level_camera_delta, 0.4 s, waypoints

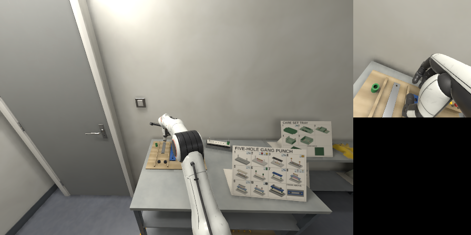R -89 652 851, -8 100 2, 20 0 98, 18, tips 24 39 154, 24 94 156, 9 62 105, -14 57 94, -30 55 84. Base. Camera 756, 0 46 89, 100 0 0

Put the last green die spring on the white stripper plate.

R411524502502504500501t500500500i500500500m500500499r500500499l500501499 B500500500
